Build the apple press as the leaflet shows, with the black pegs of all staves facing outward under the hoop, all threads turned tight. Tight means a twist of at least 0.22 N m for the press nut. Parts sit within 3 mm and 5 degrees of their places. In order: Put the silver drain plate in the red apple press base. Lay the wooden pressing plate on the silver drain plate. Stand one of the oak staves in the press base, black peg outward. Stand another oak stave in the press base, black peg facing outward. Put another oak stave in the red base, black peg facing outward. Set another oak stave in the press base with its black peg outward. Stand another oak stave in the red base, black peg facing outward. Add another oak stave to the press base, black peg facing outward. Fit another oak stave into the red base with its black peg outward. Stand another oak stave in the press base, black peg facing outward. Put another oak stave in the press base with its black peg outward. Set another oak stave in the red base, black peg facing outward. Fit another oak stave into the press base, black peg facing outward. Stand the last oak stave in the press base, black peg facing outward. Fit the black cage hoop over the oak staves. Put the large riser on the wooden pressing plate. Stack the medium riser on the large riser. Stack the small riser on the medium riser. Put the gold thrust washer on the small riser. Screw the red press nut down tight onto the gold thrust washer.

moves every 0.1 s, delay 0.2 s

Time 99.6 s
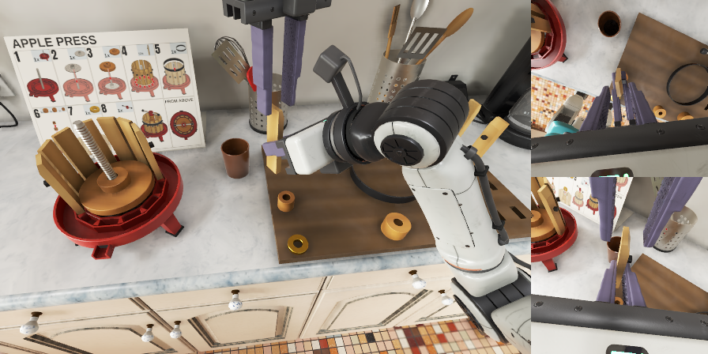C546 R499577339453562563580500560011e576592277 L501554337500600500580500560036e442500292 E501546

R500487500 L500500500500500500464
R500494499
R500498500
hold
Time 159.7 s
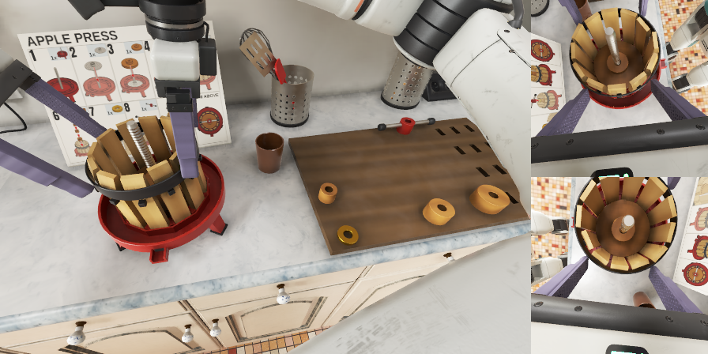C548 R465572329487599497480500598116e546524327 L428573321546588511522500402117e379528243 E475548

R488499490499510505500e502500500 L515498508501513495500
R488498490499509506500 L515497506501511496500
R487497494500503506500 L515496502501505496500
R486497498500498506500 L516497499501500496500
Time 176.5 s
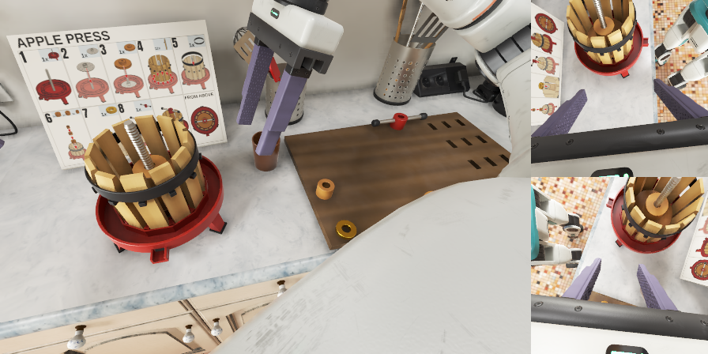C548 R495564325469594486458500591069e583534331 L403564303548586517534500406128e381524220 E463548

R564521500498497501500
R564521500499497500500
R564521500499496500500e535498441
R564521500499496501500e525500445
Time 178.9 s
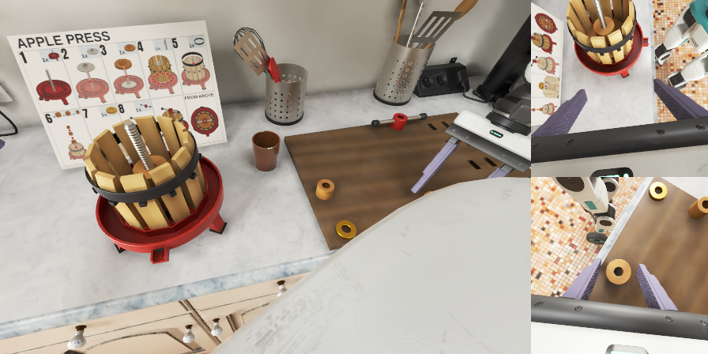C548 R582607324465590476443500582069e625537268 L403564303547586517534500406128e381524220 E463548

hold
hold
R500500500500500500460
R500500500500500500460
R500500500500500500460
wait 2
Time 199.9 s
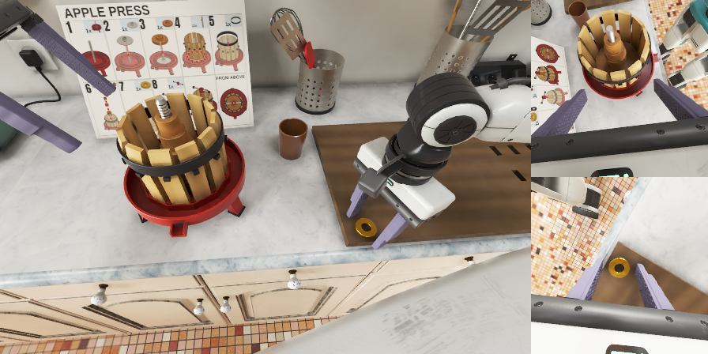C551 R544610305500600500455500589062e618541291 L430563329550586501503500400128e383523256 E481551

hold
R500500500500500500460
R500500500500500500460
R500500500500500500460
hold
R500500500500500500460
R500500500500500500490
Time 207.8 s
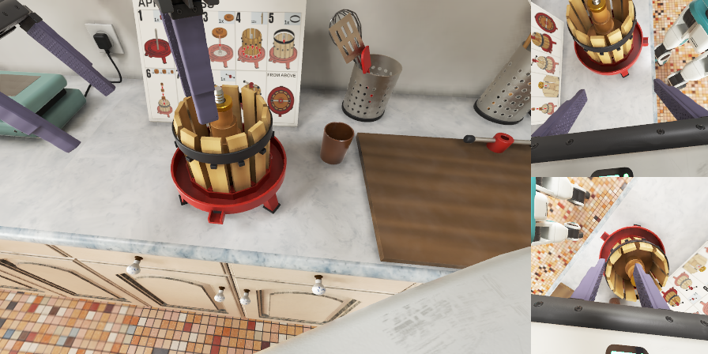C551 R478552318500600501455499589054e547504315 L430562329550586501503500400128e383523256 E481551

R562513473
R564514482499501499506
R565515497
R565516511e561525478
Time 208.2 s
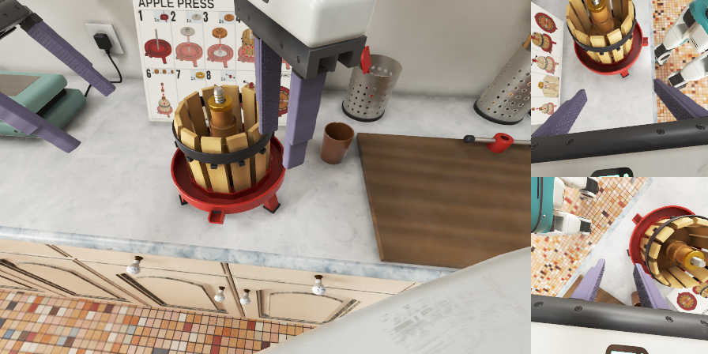C551 R505558305499600501456498590054e574507314 L430563329550586501503500400128e383523256 E481551

R563516521e558526472
R562516526
R562516529
R562515530499501499500
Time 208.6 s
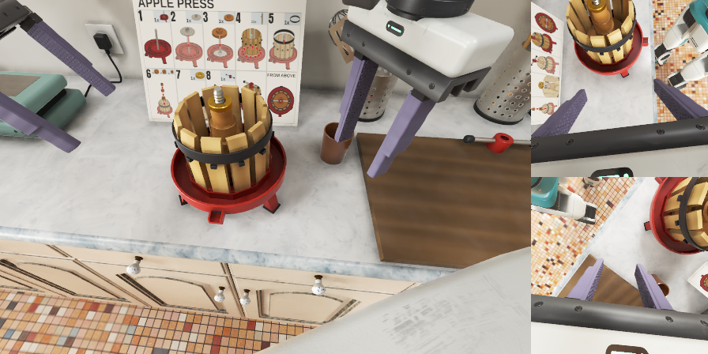C551 R532565310499600501457499590060e601518305 L430563329550586501503500400128e383523256 E481551

R562515530
R561516530
R562516530
R562516529
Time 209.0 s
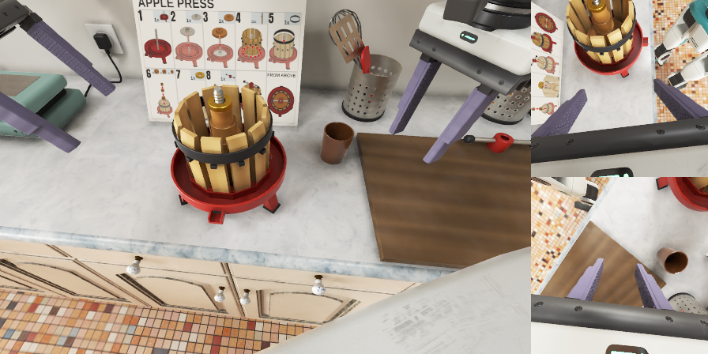C551 R558571323499600499457500590060e618530290 L430562329550586501503500400128e383523256 E481551

R562515530
R562515530501501499500
R563516530
R563516530
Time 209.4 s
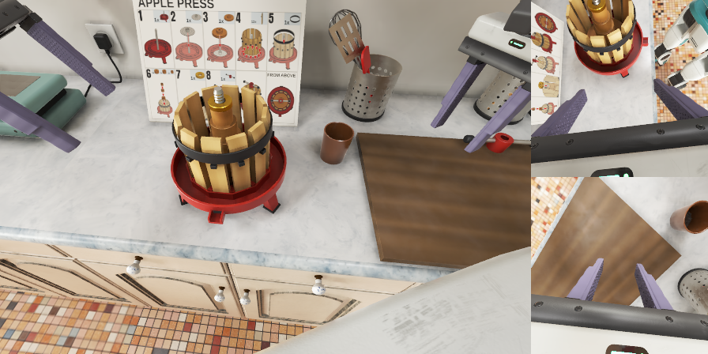C551 R581577333499600499457500590060e625535278 L430562329550586501503500400128e383523256 E481551

R563516530
R562516530
R560516529
R557515528
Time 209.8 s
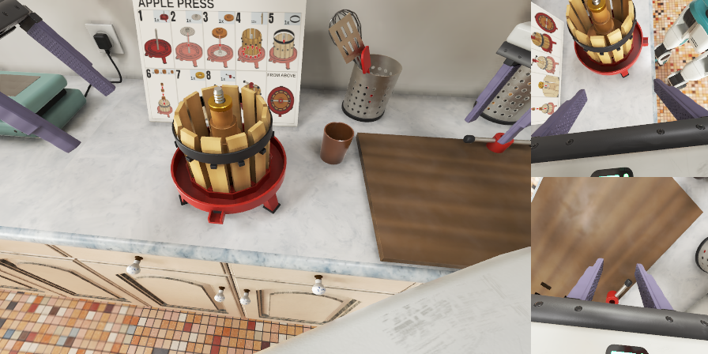C551 R611585347499600499458500591060e626536276 L430562329550586502503500400128e383523256 E481551

R548512523500501498500e488494522 Le500500499
R538510518
R527505514
R517504509501500499500
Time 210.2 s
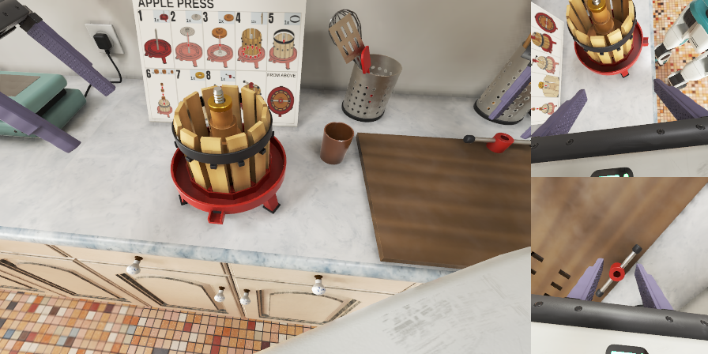C551 R633591357499600499459501591060e622535284 L430563329550586502503500400128e383523256 E481551

R509502505
hold
hold
hold
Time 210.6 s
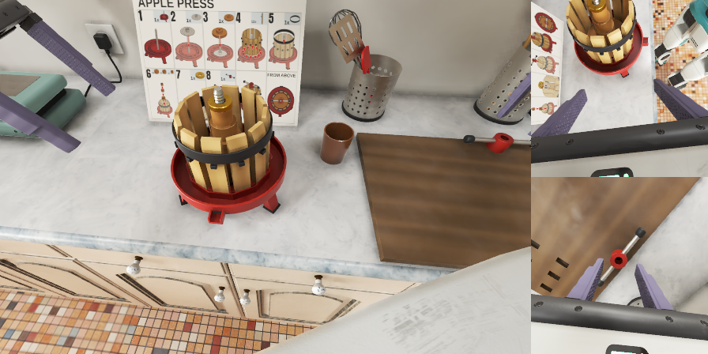C551 R640593361499600499459500591060e619534290 L430563329550586501503500400128e383523256 E481551

R500508500
R500518499
R500528498
R501532499
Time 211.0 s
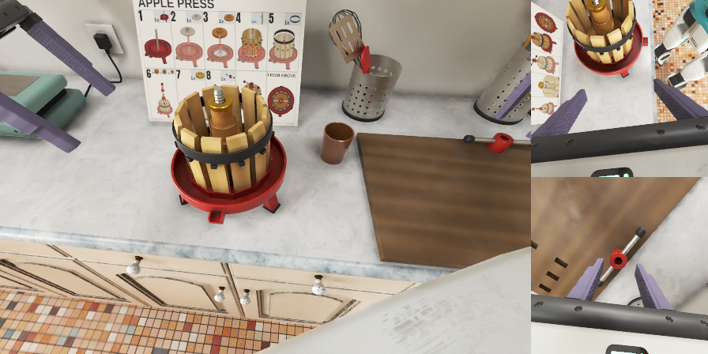C551 R640594361500600500459500591060e619534289 L430562329550586501503500400128e383523256 E481551

R501526500
R500515500
R499506500
R500502500
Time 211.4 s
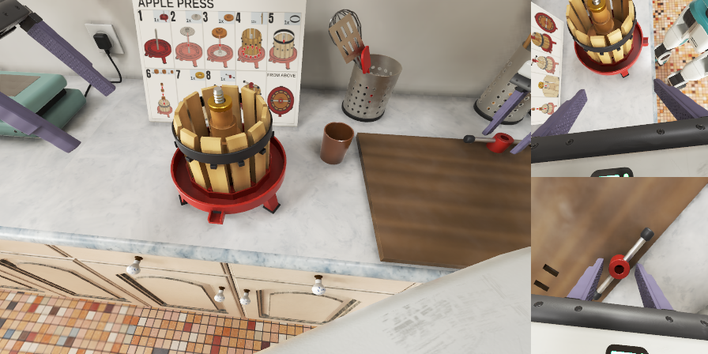C551 R640607360500600499459501591060e619537288 L430563329550586501503500400128e383523256 E481551

hold
R500500500
R500500500500499500460
R500500500500499500460
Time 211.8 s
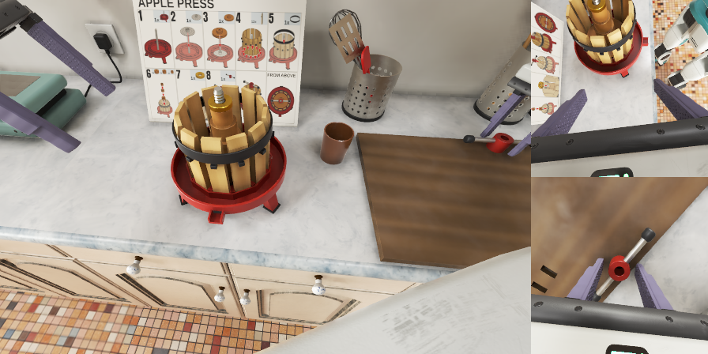C551 R640608360500600500459500591060e620538288 L430563329550586501503500400128e383523256 E481551

R500500500500500500460
hold
R500500500500500500460
R500500500500500500463
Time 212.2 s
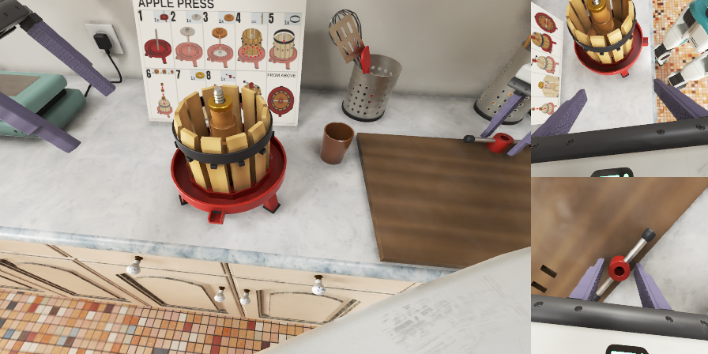C551 R640608360500600500459500591046e620538288 L430563329550586501503500400128e383523256 E481551

R499498500
R499492500
R499482500
R494466498500499500500
R485455495500498500500
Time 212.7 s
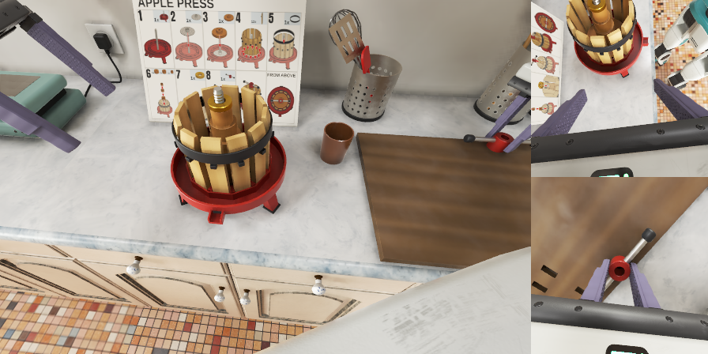C551 R639606360500600499459500591037e620537288 L430563329550586501503500400128e383523256 E481551

R468459488500497500500
R453471482500495500500
R444483479500493500500
R440491477499493501500
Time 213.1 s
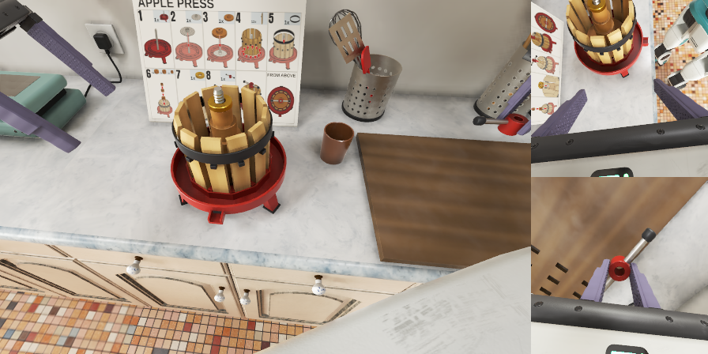C551 R635592359500600500457500590037e622535284 L430562329550586501503500400128e383523256 E481551

R438495476499493501500
R437495477499493501500
R437493477499493502500
R438492477499493502500
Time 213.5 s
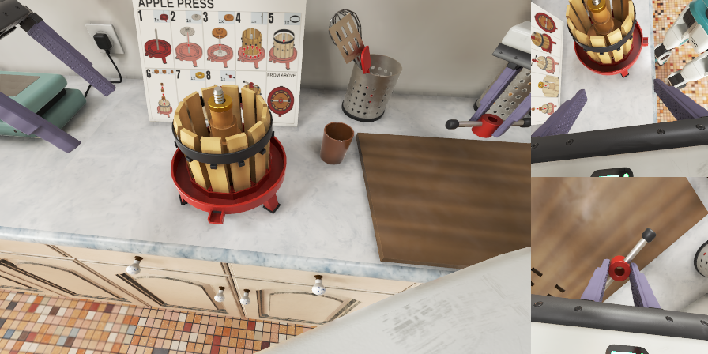C551 R607586348501600500447500585037e625536278 L430563329550586501503500400128e383523256 E481551

R439488477499493501500e492494514
R439483478499493501500e488491520
R440477479499493501500e485487524
R442474479499492501500
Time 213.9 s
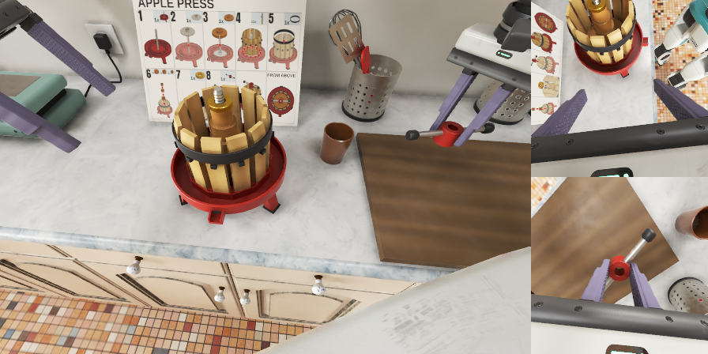C551 R584583340501600500440500580037e624535281 L430563329550586501503500400128e383523256 E481551

R444470479499492501500
R444469479499493501500
R444469480499493500500
R443469480499493500500e462472530
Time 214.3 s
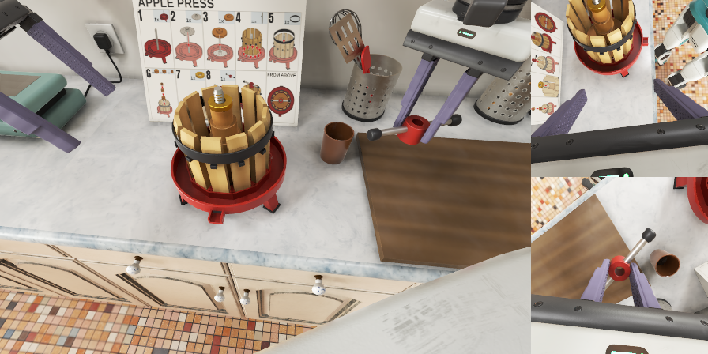C551 R556571330500600500430500571037e616529292 L430562329550586501503500400128e383523256 E481551

R443469481500493501500e460464523
R443470484500493501500e458458516
R440475492500492501500e451463515
R438480501499492501500e445473516
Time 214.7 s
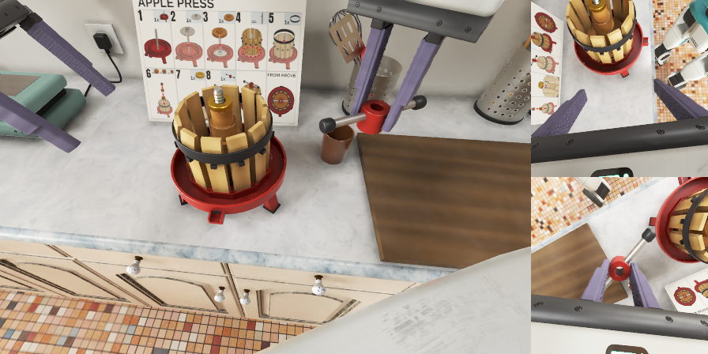C551 R532558321501600500423501564037e600516305 L430563329550586501503500400128e383523256 E481551

R438486512499492501500e442483516
R439492521500492501500e442489513
R444498526501493501500e445495509
R450501528501494501500e449500506
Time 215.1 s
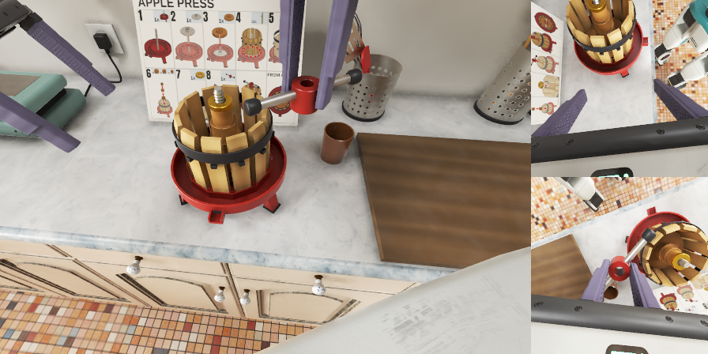C551 R510549320501600499417501555037e576503312 L430562329550586501503500400128e383523256 E481551

R460501526501495501500e457502503
R469501521501496501500e466502500
R479501515e477501499
R488501509500498501500
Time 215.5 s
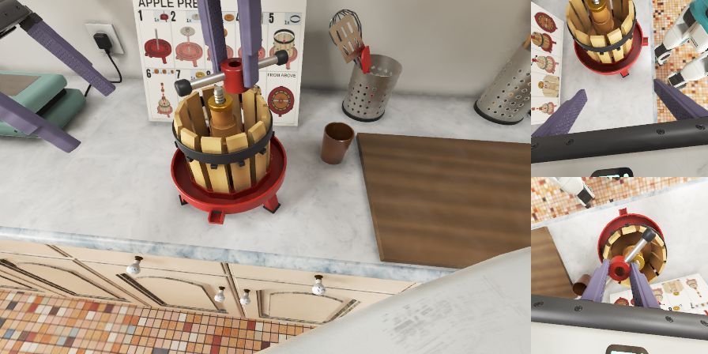C551 R485548332501600499411501546037e554502315 L430563329550586501503500400128e383523256 E481551

R495500505
hold
hold
hold
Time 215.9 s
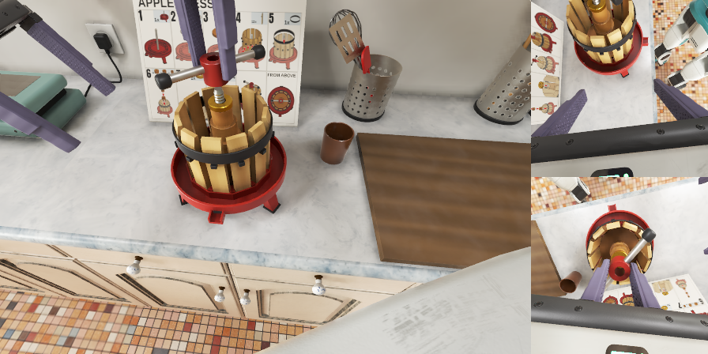C551 R478549336500600499410500543037e546503314 L430562329550586501503500400128e383523256 E481551

R500504499
R500509499
R500510500
R500508500500502500500
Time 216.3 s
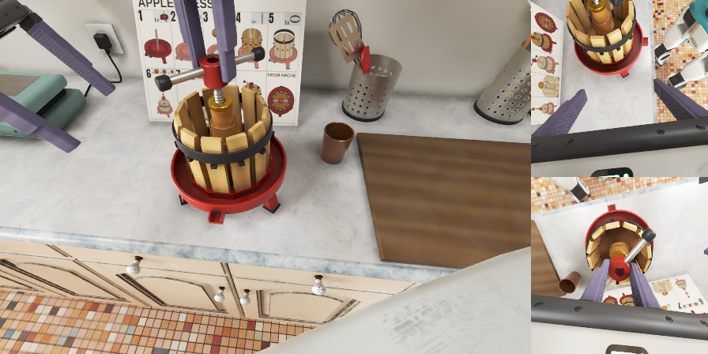C551 R478550336500600499410500543037e546503315 L430562329550586501503500400128e383523256 E481551

R500504500500511500500
R500502500500522500500
R500502500500535500500e503495498
R500502500500545500500
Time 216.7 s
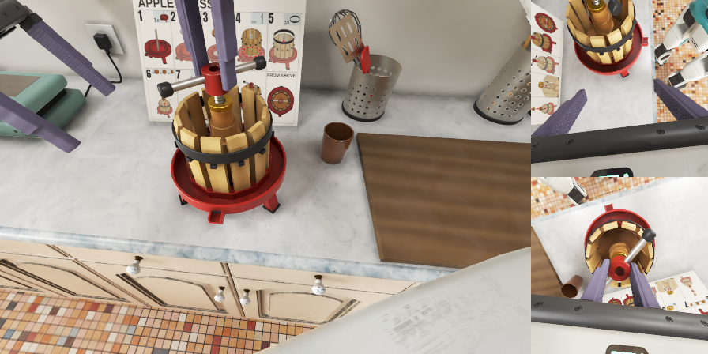C551 R478553337500600500415500553037e547505316 L430562329550586501503500400128e383523256 E481551

R500502500500550500500e503493496
R499502500500551500500
R499502500500551501500
R499502500500550501500e502492496
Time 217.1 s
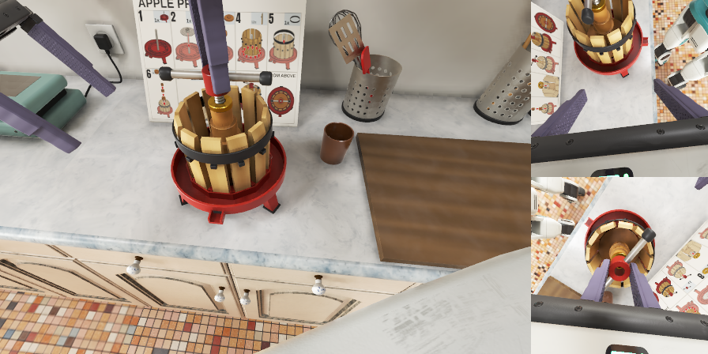C551 R478553336500600500467500594037e548502314 L430563329550586501503500400128e383523256 E481551

R500502501500550500500
R500502501500550500500
R500502501500550500500e500491495
R500502501500550500500
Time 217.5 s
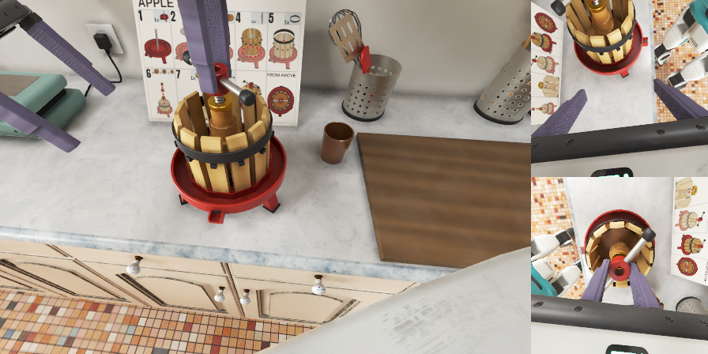C551 R478553337499600500541500591037e548499313 L430562329550586501503500400128e383523256 E481551

R500501501500551500500
R500501501500551500500e499490494
R500501501500550500500
R500501501500550500500
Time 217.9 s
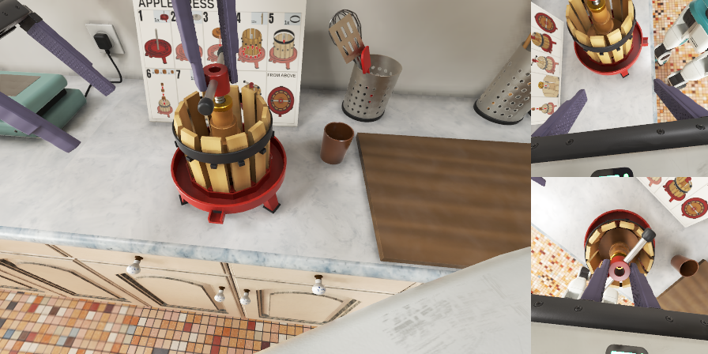C551 R478553336499600500593500537037e548496311 L430562329550586501503500400128e383523256 E481551

R500501501500550500500e497490492
R500501501500550500500
R500501501500550500500
R500501501500550500500e496490492
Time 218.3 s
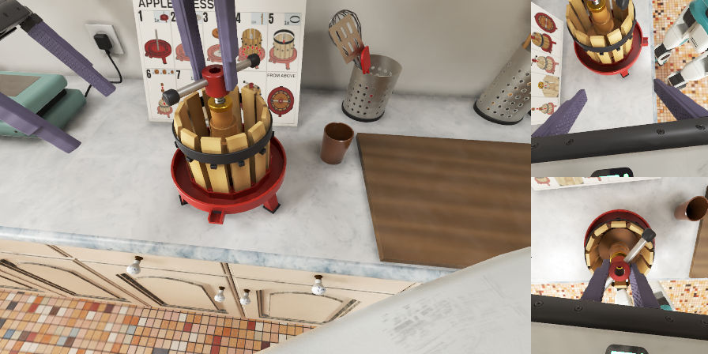C551 R478553336500600500593500463037e547491308 L430563329550586501503500400128e383523256 E481551

R500501501500550500500
R500501501500549500500
R500501501500540500500e495493492
R500500501500529500500
